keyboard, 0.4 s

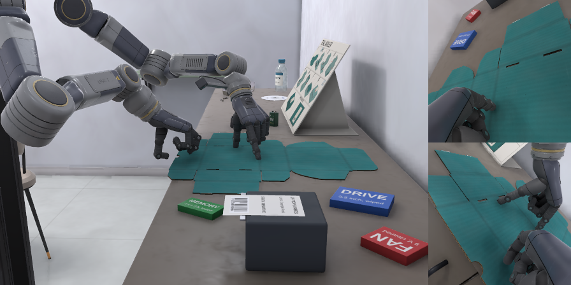R -93 333 1098, 8 100 2, 94 -9 34, 30, tips 16 16 107, 16 78 107, 6 43 74, -10 40 66, -22 39 59. L 79 330 1148, 0 100 0, -42 0 91, 73, tips 14 13 123, 14 -107 123, 6 -43 74, -10 -40 66, -22 -39 60. Base. Camera 342, 0 26 97, 100 1 0

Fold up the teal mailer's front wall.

R> d1 f1 w1 x1 L> d1 f1 x15 thumb 0 -2 0 index 1 1 0
